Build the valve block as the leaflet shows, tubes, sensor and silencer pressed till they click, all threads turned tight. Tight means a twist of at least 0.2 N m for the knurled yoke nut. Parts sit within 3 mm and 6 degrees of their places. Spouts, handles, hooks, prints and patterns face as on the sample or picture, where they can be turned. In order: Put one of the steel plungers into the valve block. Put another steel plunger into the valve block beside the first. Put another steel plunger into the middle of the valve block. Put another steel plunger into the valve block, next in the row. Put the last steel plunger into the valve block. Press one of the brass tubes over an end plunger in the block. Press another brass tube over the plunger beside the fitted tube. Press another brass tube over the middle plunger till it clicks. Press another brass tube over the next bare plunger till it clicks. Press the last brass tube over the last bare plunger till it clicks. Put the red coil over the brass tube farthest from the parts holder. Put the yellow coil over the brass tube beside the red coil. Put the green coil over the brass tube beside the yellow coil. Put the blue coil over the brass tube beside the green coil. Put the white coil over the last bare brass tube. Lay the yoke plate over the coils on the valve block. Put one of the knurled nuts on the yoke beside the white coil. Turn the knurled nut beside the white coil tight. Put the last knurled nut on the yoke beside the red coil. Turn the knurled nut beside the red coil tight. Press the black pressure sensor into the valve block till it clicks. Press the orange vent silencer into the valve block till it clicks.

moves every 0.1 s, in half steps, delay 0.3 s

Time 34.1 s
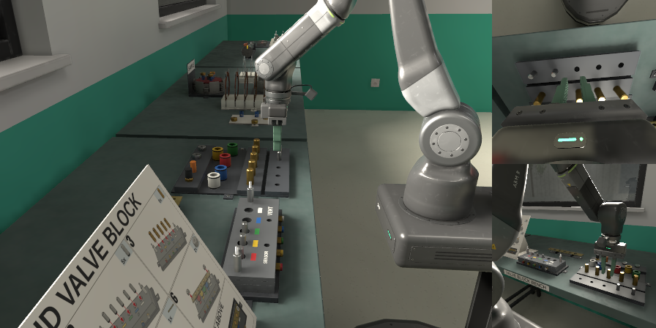C523 R521605529500600499489499401024e566476489

hold
hold
hold
hold
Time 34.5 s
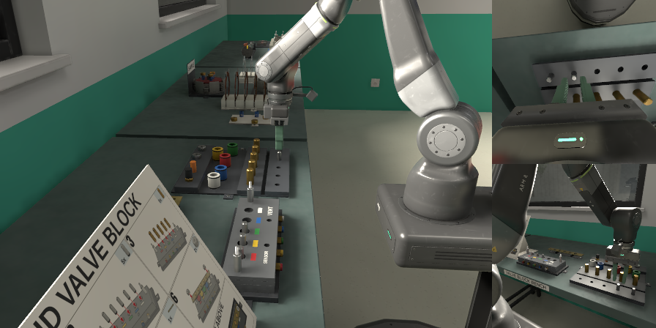C523 R523608538500600500489500401024e564479494

R501500496
hold
hold
hold
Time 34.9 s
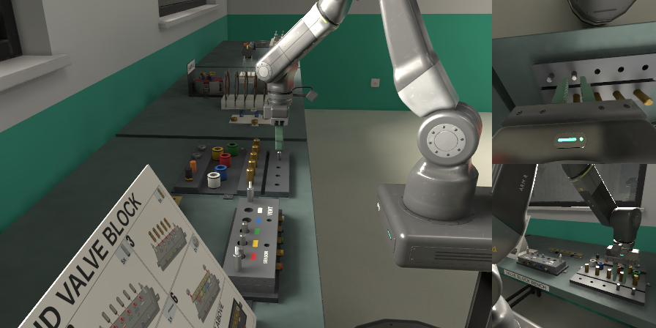C523 R523608538500600500489500401024e564479494

R503510497
R503522497
R500528498
R500524500500500500476
R502516499
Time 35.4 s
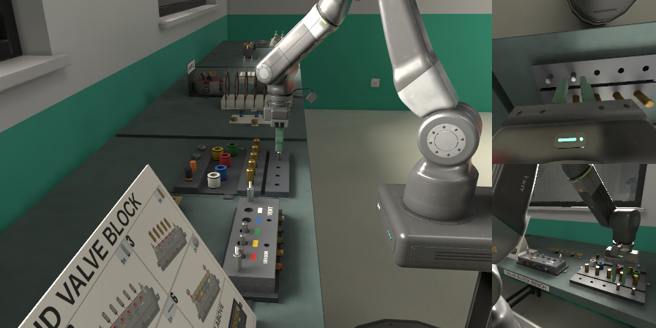C523 R523610537500600500489500401024e563479495

hold
R500500498
hold
hold
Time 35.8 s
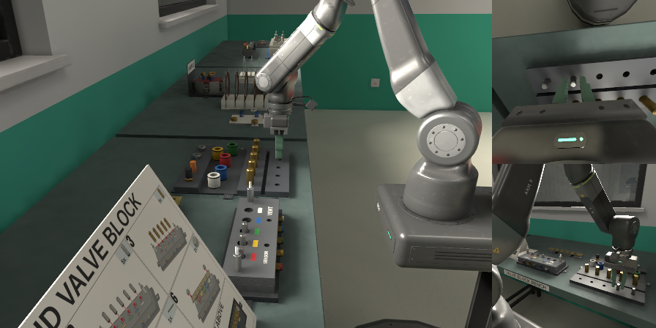C523 R523615538500600500489500401012e559481497

R502486499
R500470498
R501444496
R499428487
R490434454
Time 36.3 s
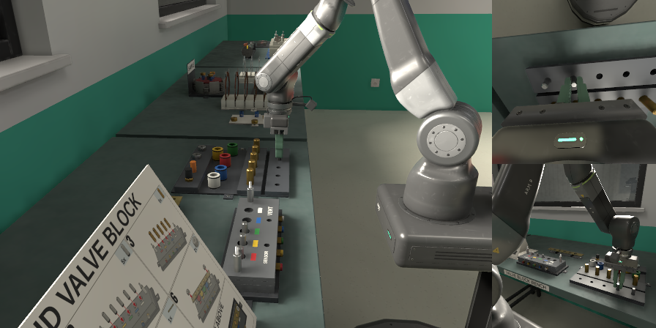C523 R523614538501600500489500401011e560481496

R482452420
R476468402
R475478399
R475484397
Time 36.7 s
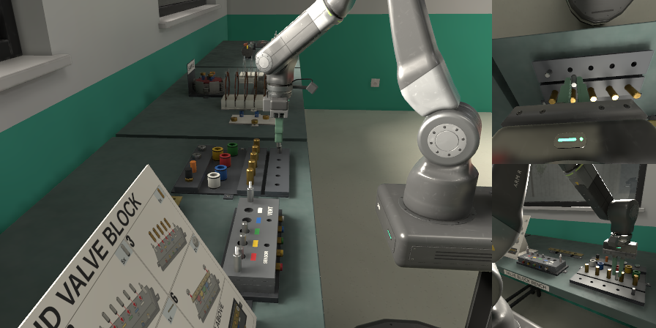C523 R522601533500600500489500401011e568475489

R475486397
R475486397
R475486397
R475484397
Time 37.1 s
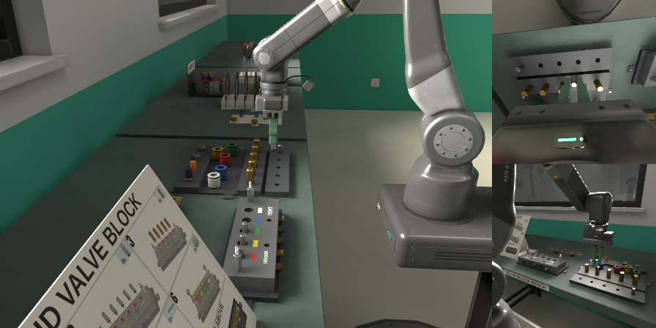C523 R516595511501600501489501401011e573472478

R475484397
R475486397
R475486397
R475490399
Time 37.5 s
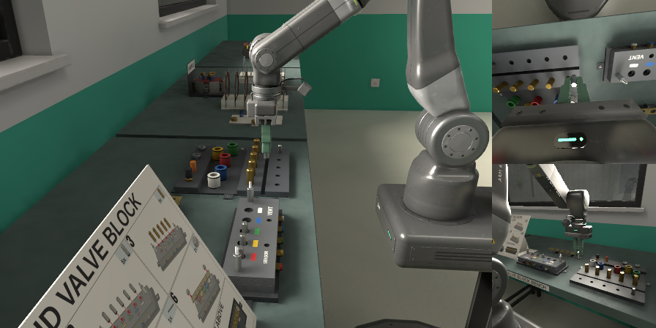C523 R511592491501600501489501401011e575470469

R473498399
R474520403
R478542410
R481554424
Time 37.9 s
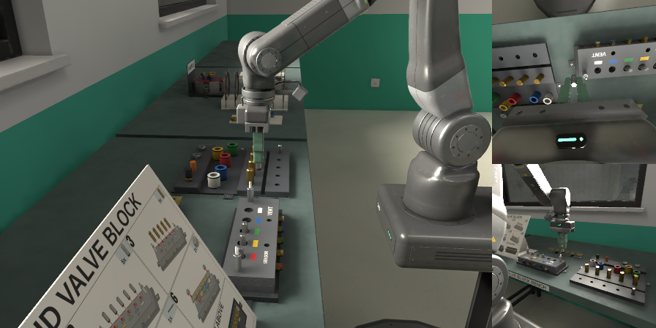C523 R505589466501600501489501401011e575471462

R485556441
R492546465
R497532487
R500516498
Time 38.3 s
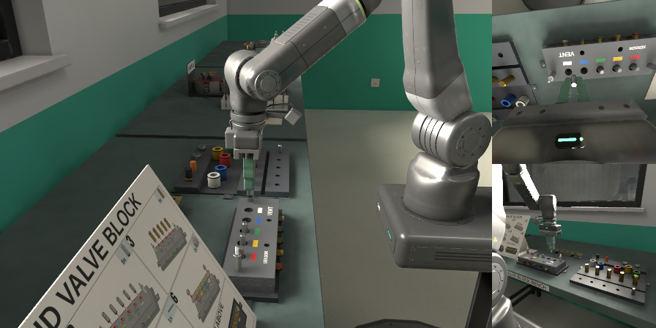C523 R500597446501600501489501401011e567475453

R500504500500500502500
R502498500
hold
hold
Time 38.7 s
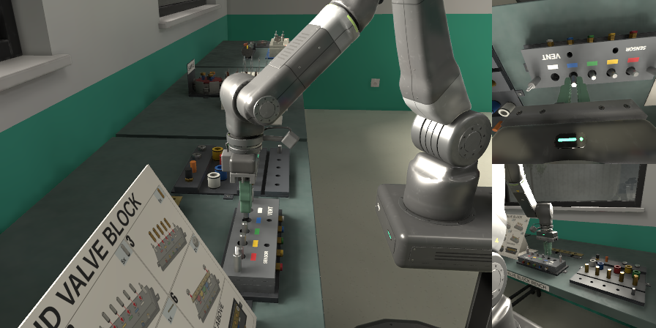C523 R498605441501600500489500401011e561478449

hold
R501498504
R503498505
hold
hold
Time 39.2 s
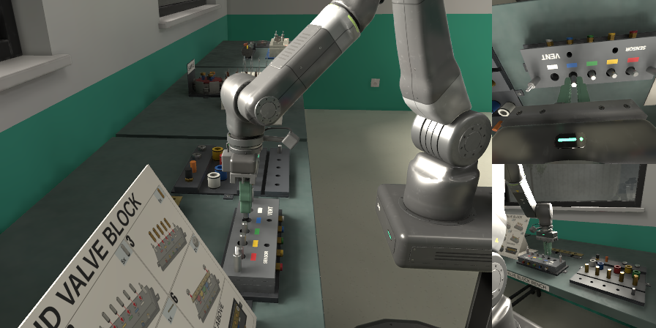C523 R498604441500600500489500401011e561478449

hold
R501506502
R501514502
R502518500
R502516500
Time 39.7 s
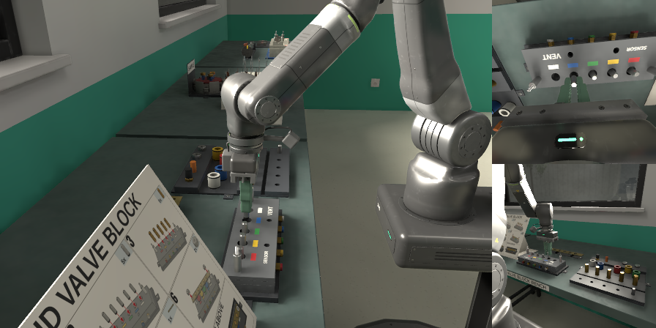C523 R498604442500600500489500401011e561478449

R502512500
R502512500
hold
R500504502
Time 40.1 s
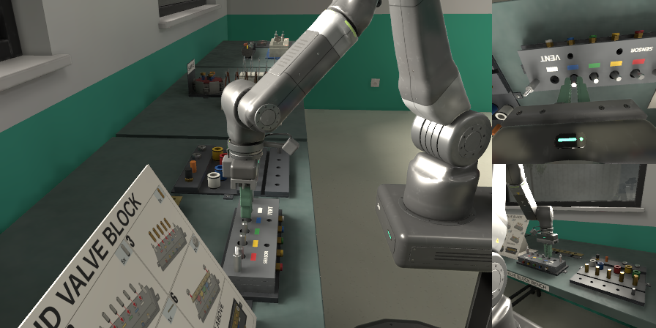C523 R498608442500600500489500401011e559479448

hold
hold
R500500502500500500513
hold
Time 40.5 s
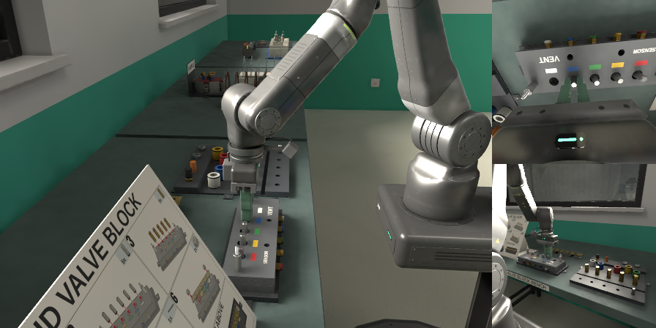C523 R498609442500600500489500401011e558480448

hold
hold
R502500500
hold
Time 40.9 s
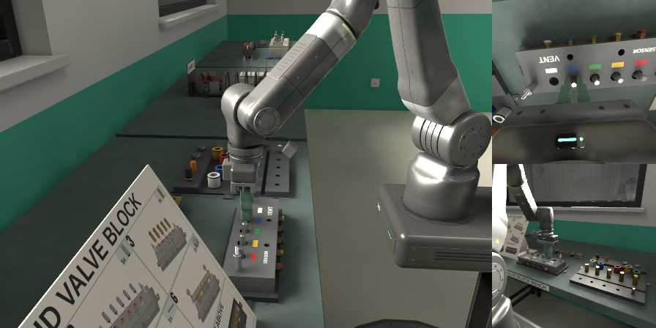C523 R498609442500600500489500401012e558480448

hold
hold
R502486500
R501472502
R503448505
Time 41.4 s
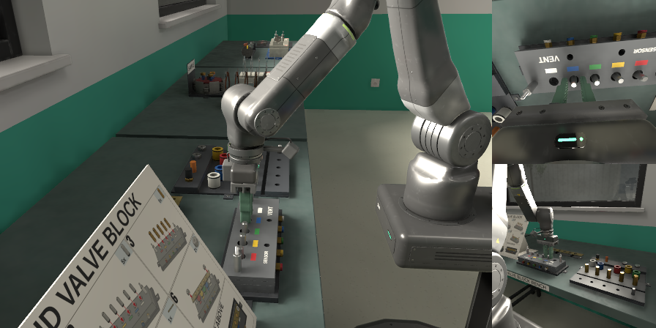C523 R498610442500600500489500401024e558480448

R505432512
R512446544
R520470579
R524488596
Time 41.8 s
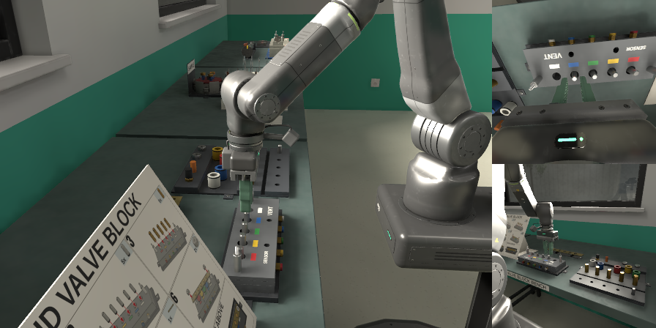C523 R498604442500600500489500401024e562477449

R526496599
R525502601
R523506600
R524510598
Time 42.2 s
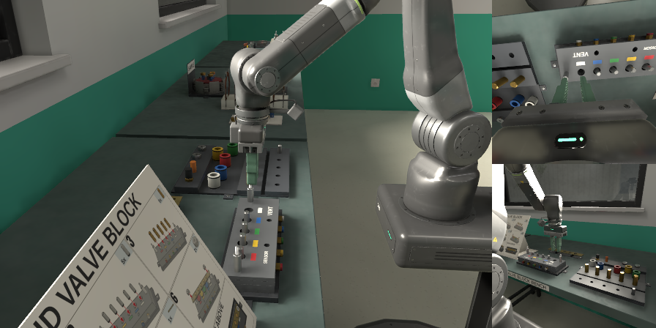C523 R503596459500600500489500401024e569473458

R526510599
R525510601
R523512600
R524512598
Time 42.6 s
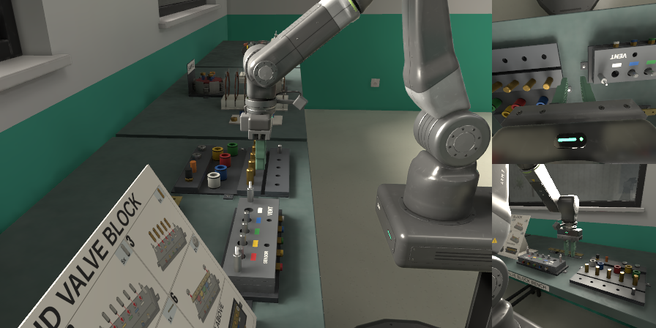C523 R508597481500600499489499401024e571472466

R524512598
R524512598
R524512598
R524512598
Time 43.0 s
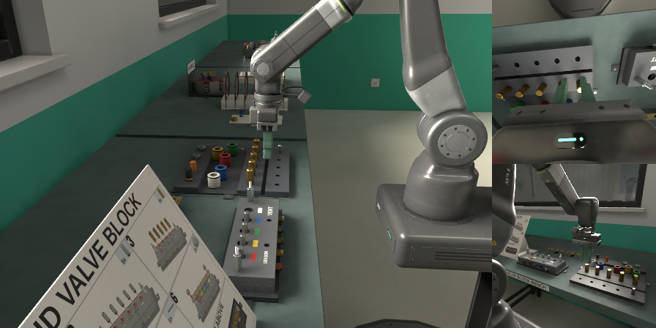C523 R513600503500600499489499401024e569473475

R524512598
R524510598
R524512596
R522514588
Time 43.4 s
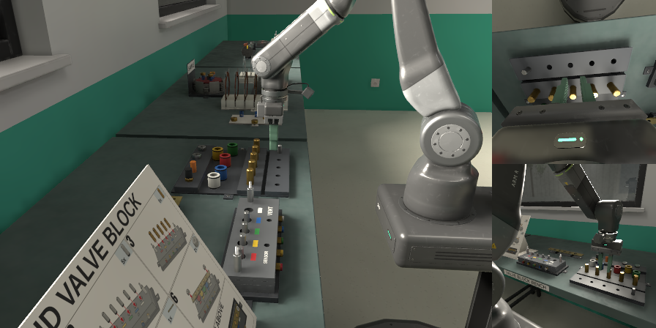C523 R518603526500600499489499401024e567475485

R519516575
R513516550
R508514527
R504506509
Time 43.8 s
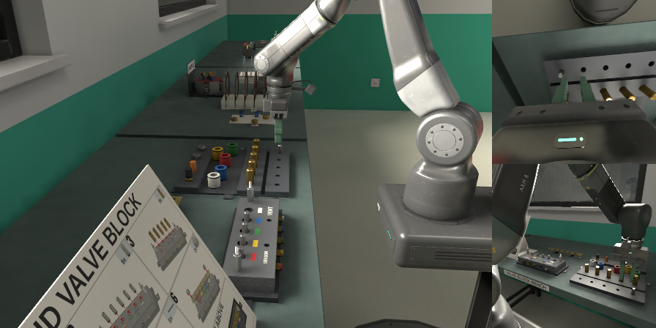C523 R523606546500600499489499401024e565479497

hold
hold
hold
hold
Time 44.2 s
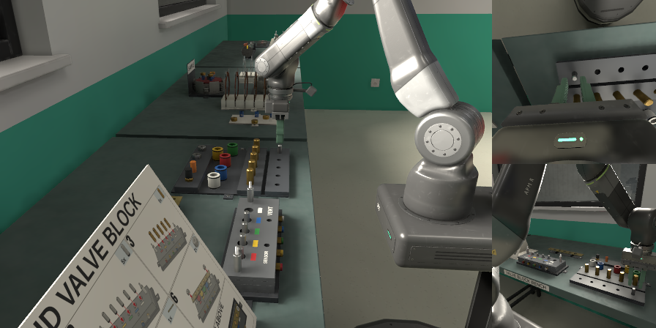C523 R524608552500600500489500401024e563482502

R501500496
R499498494
hold
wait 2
R502512499
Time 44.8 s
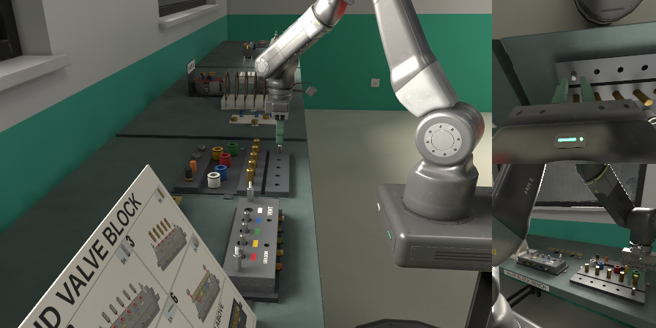C523 R524608551500600500489500401024e563481502

R502524499
R500528498
R500524498502500500476
R500514498
hold
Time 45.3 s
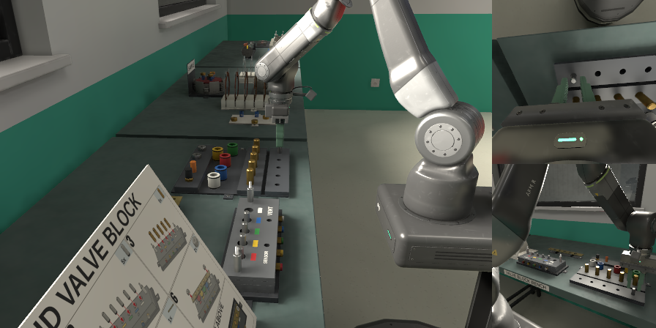C523 R524612551500600500489500401024e561483503

R502500499
hold
hold
R500486498
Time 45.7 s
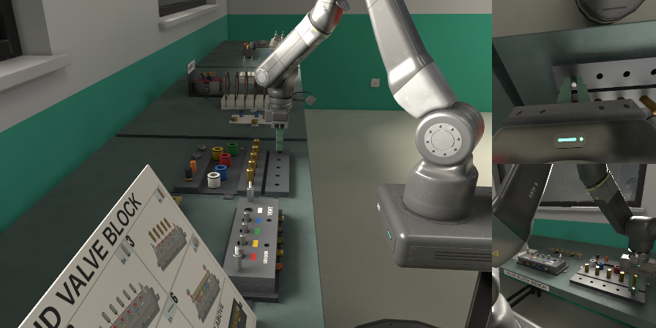C523 R524615551500600500489500401011e559484504

R500470498
R501446496
R499430487
R492436455
R482454422
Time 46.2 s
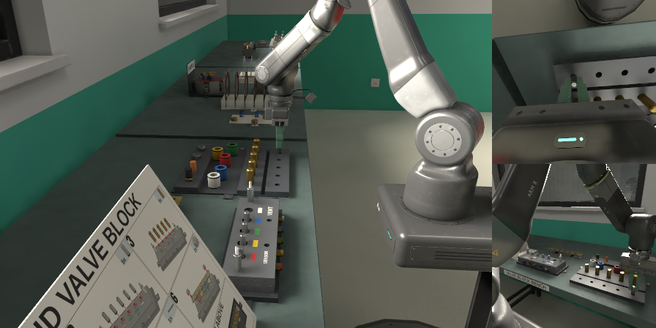C523 R524613551500600500489500401011e561483503

R478470404
R477480398498500500500
R477486398
R475488399
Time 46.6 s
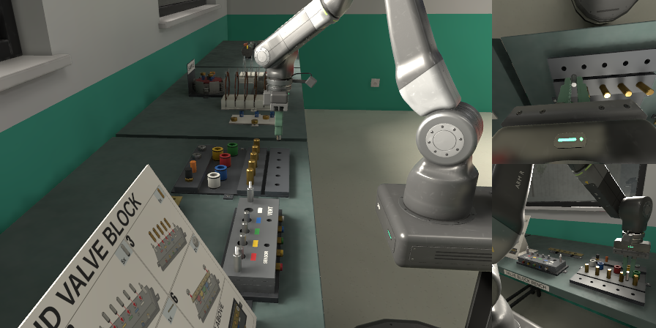C523 R522599542500600501489501401011e568476493

R475488399
R475488399
R477488398
R477486398
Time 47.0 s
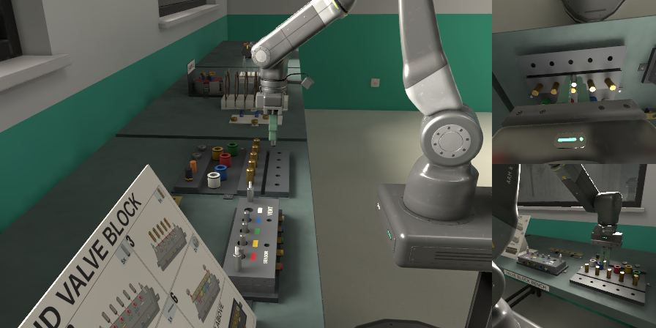C523 R516596520500600501489501401011e571473481

R477488400
R475488399
R475488399
R475488399
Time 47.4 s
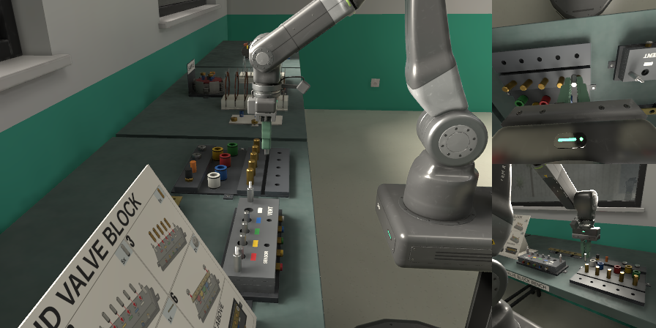C523 R511593497500600501489501401011e574471472

R475488399
R475492399
R476504404
R479522415
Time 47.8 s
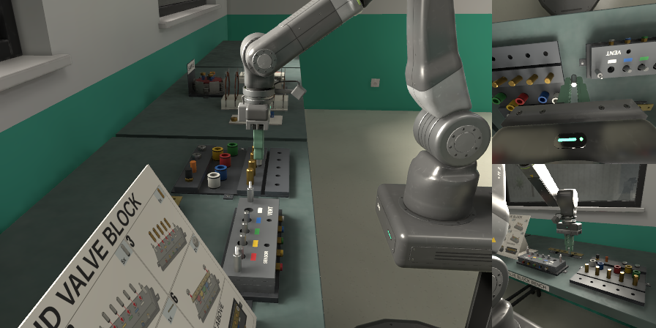C523 R505590475500600501489501401011e574471465

R487550450
R496570483
R500558500
R501534502
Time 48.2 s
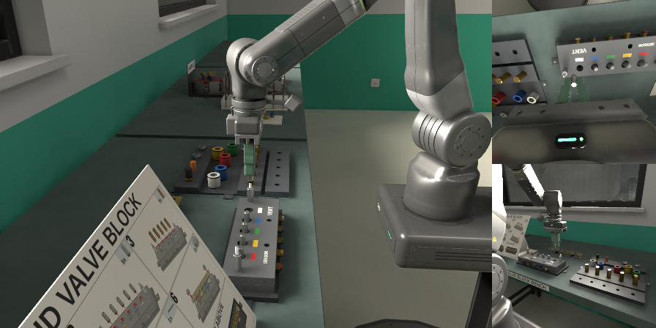C523 R500592454500600501489501401011e570473457

R501514502
hold
hold
hold
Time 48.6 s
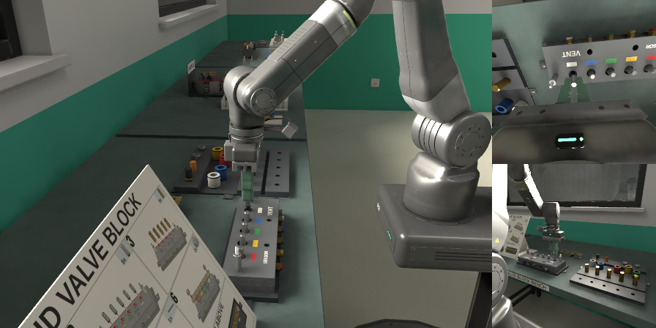C523 R499604452500600500489500401011e562477454

hold
hold
R503500503
R503500505
R501498502
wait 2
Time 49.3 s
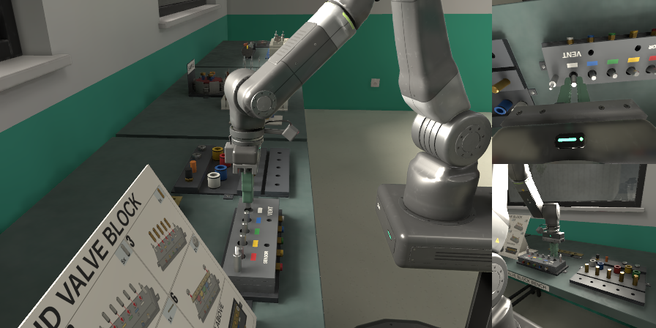C523 R499605452500600500489500401011e561477454

R502506500
R501514502
R501516502
R502514500
R502514500
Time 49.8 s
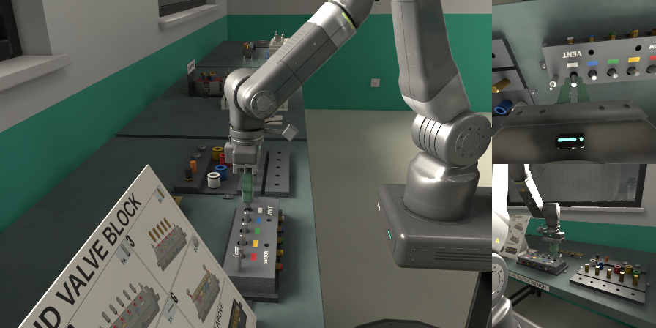C523 R499605452500600500489500401011e561477453

R502512500
R502512500
R500502500
hold
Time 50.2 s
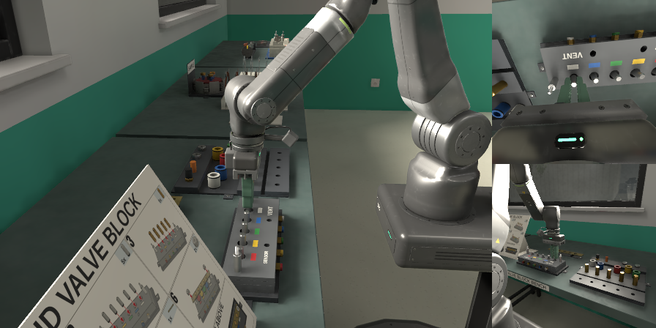C523 R499608452500600500489500401011e559478453

hold
R502500500500500502513
hold
hold
hold
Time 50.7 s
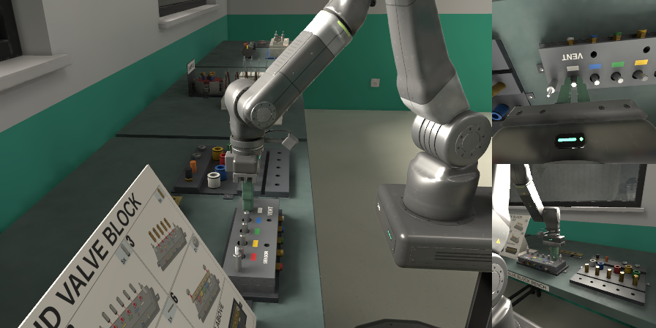C523 R499609452501600500489500401011e558479453

hold
hold
hold
hold
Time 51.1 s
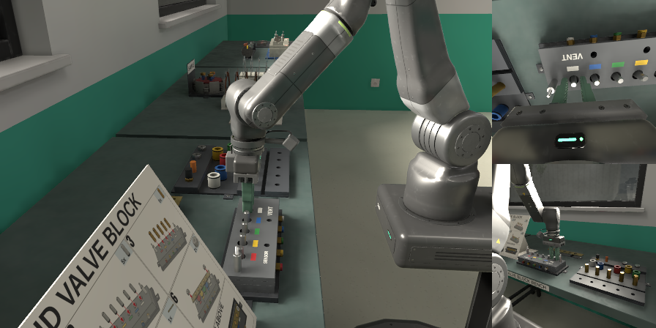C523 R499610452500600500489500401024e558479453

R500486500
R502470500500500500507
R502446500
R501426502
R503414513
R504420528
R504460559
